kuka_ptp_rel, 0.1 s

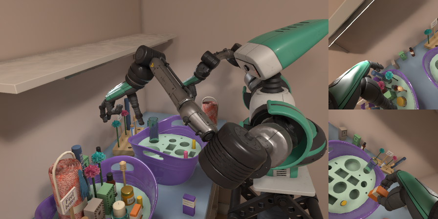R joints 139 57 -100 136 91 -88 83, 371 -127 295, -6 0 -100, 99 -8 -6, 16, tips 15 33 124, 24 64 125, 6 63 125, -10 43 56, -22 42 51. L joints 139 69 -100 110 90 -85 41, 480 276 379, 0 0 -100, -100 0 0, 96, tips 15 12 123, 24 -105 124, 6 -106 125, -10 -40 66, -22 -39 60. Torso joints 250. Base. Camera 135 889 684, 30 -88 -37, -95 -32 -2

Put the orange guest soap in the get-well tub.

R: PTP_REL {A1 -0.35, A2 -4.26, A3 0.12, A4 0.69, A5 -0.78, A6 1.17, A7 3.56}
R: GRIP(0.9)
L: PTP_REL {A1 0.05, A2 -0.03, A3 0.03, A4 -0.06, A5 0.04, A6 -0.05, A7 -0.03}
